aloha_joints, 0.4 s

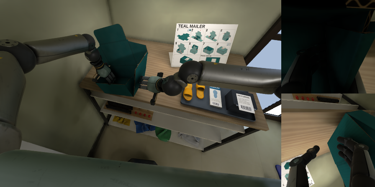R joints 81 34 -93 121 -52 -43 70, 547 8 978, 58 38 -72, -13 92 38, 48, tips 0 -33 145, 23 32 147, 0 32 147, -23 36 146. L joints 88 35 -111 63 -62 17 11, 643 276 857, 2 -19 -98, 37 91 -17, 4, tips 0 12 143, 23 -11 144, 0 -9 144, -23 -8 143. Torso joints 765. Base. Head 6 54. Camera 126 8 1482, 58 6 -82, 10 -99 0
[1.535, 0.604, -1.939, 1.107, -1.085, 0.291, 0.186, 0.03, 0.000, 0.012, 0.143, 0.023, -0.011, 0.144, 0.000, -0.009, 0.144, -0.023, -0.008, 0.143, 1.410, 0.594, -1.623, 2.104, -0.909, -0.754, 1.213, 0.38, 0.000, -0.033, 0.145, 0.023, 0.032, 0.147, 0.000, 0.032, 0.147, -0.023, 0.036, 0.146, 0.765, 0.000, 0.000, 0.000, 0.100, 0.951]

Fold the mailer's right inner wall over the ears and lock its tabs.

[1.522, 0.597, -1.942, 1.106, -1.077, 0.284, 0.189, 0.00, 0.000, -0.007, 0.133, 0.023, -0.003, 0.142, 0.000, -0.002, 0.141, -0.023, -0.003, 0.142, 1.414, 0.482, -1.540, 1.950, -1.043, -0.604, 1.516, 0.48, 0.000, -0.042, 0.145, 0.023, 0.040, 0.147, 0.000, 0.040, 0.147, -0.023, 0.046, 0.146, 0.765, 0.000, 0.000, 0.000, 0.098, 0.950]
